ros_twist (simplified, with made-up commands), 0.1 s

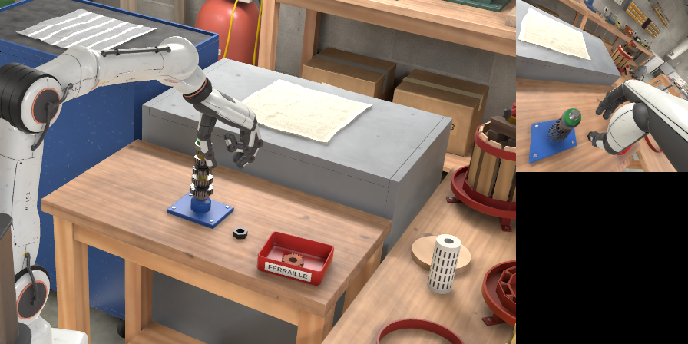R 570 -319 177, 1 0 -100, 47 -88 1, 43, tips 21 35 177, 33 98 178, 9 99 178, -14 57 93, -30 56 85. Camera -1147 -523 1088, 88 7 -48, 11 -99 7

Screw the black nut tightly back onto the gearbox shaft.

twist: {linear: {x: -0.059, y: -0.081, z: -0.200}, angular: {x: -0.04, y: -0.07, z: -0.12}}
gripper: {position: 0.043}
thumb: {thumb_x: 0.000, thumb_y: 0.000, thumb_z: 0.000}
index: {index_x: 0.000, index_y: 0.000, index_z: 0.000}
middle: {middle_x: 0.000, middle_y: 0.000, middle_z: 0.000}
ring: {ring_x: 0.000, ring_y: 0.000, ring_z: 0.000}
little: {little_x: 0.000, little_y: 0.000, little_z: 0.000}
